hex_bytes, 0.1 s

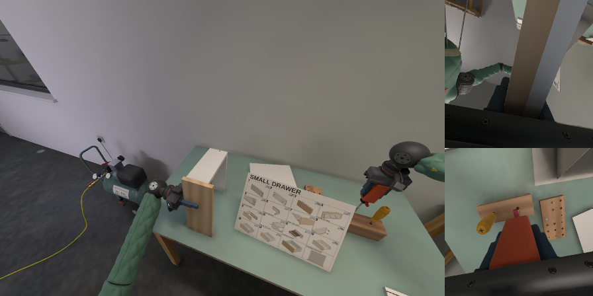R 606 544 384, 0 100 -1, -94 0 34, 42. L -107 598 381, 94 0 -34, 34 12 93, 33. Base. Camera 802, 0 62 78, 100 0 0

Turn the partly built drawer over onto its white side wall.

8017F3856800800800B5B800800800800800800FFF800800800
